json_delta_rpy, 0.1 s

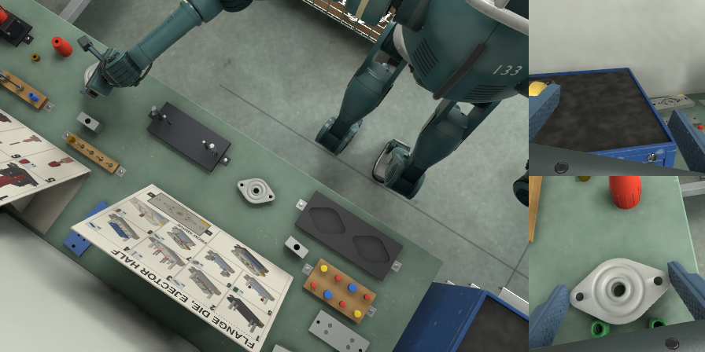R 470 -735 830, 10 -65 -75, -99 -13 -2, 99. L 345 420 1116, 99 -13 -7, -15 -96 -25, 110. Base. Camera 620 -114 1902, -15 -10 -98, -55 84 0

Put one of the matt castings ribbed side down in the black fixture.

{"right": {"position": {"x": 0.2, "y": 1.6, "z": 21.0}, "grip": 0.81}}
